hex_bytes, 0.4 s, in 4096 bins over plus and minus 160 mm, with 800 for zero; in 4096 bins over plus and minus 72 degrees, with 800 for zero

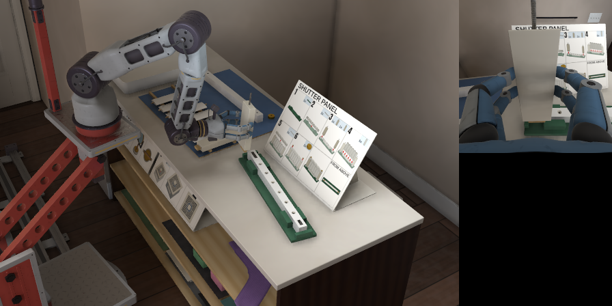R 51 1221 1870, 93 12 35, 35 -1 -94, 55, tips 19 -35 146, 18 36 146, -18 36 146, -18 -35 146. Base. Camera 1404, 0 58 81, 100 0 0

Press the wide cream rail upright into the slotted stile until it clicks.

7878619297F5887811AF0800800800800800800800800800800800800800800800
